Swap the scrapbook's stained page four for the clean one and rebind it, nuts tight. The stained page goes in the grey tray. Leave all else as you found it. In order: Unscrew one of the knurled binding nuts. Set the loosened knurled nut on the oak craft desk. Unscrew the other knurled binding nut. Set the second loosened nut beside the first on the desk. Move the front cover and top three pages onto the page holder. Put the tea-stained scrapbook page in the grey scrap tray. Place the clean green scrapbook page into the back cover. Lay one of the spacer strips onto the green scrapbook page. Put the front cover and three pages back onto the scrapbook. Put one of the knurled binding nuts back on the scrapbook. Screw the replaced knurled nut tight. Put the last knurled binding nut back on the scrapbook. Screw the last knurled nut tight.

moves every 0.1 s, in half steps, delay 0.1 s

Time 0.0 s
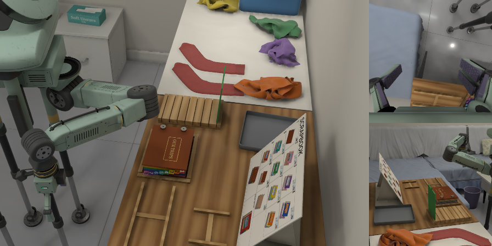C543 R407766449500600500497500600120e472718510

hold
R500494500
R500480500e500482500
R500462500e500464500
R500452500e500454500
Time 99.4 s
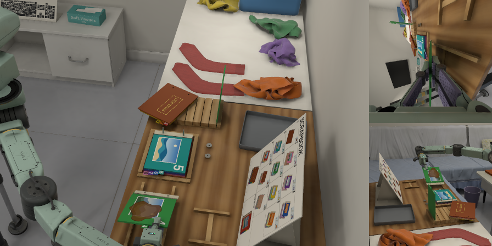C543 R484771433508545589493589455004e404735430

R503478519475500504500
R502472521477500503500
R502472521479500502500e475442495
R503472523480500504500e487444500
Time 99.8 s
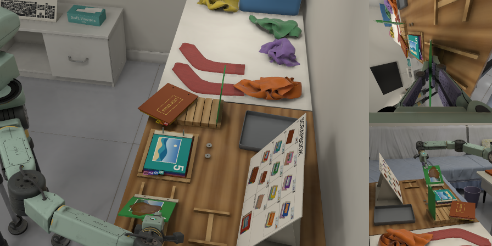C543 R484766437507561579491579440004e398724428

R505474522480500504500
R505480518483500502500
R501488511
R499496503
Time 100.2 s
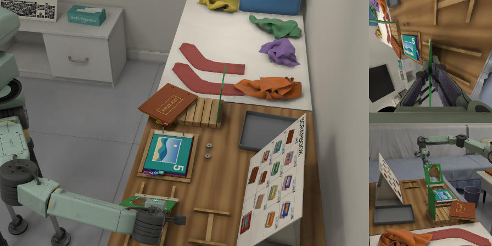C543 R485762441506571570489570430004e396716428

R499498489
R497500481
R495500478
R496498475
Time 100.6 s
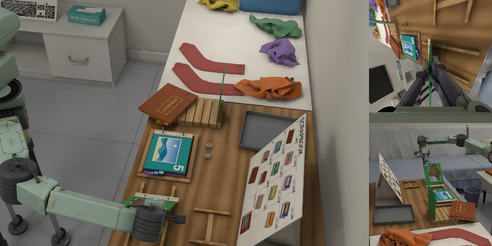C543 R485761439506571570489571430004e397717428

R497494472502500499500
R495490469504500500500
R494484464509500500500
R495482462511500499500
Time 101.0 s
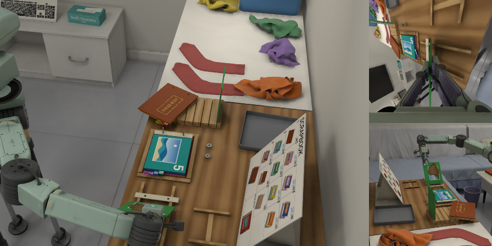C543 R484760432506569572489572431004e400718429

R497488474
hold
hold
R500500500
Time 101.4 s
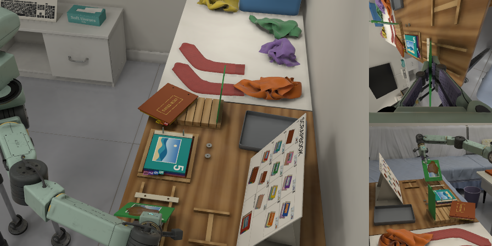C543 R483758428506566575490575434004e403720430

R501498502
R508492519500506500500
R515482540498514501500
R521472561498522501500
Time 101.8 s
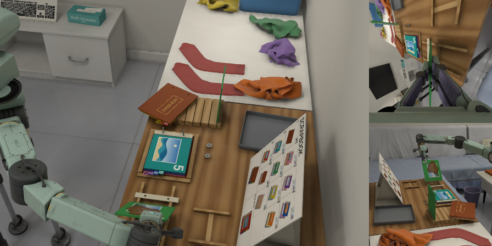C543 R484757431508567574488574434004e399718429

R529464575498528501500
R533462582496528502500e455448497
R534462584496528502500e466442505
R536466588498528501500
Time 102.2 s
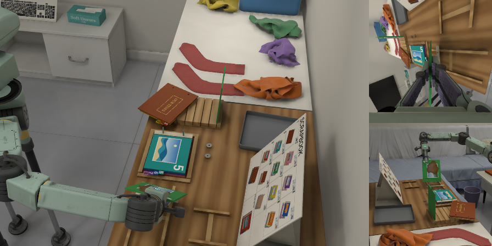C543 R490750446521569569475572436004e390707428

R539468590498530501500e483464507
R542474586498528501500e497480506
R545476587498526501500e507490505
R549480587498524501500e520496507
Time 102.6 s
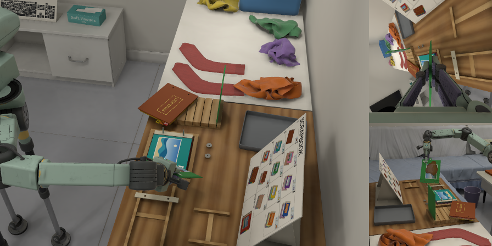C543 R499744465534571562461570441004e388702429

R551484586498524501500e529496512
R554490587500524500500e538498516
R555492586500522500500e547500520
R557494585501522502500e554500525
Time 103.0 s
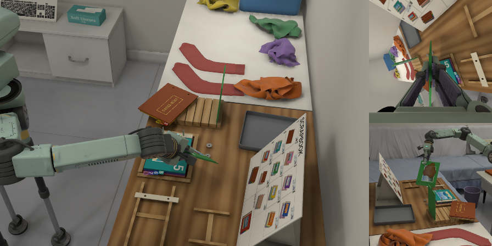C543 R510741483543572555451569447004e396701433

R560494586500522500500e559500530
R559494584500520500500e560496536
R559496584500520500500e566508537
R561496588500522500500e569508545
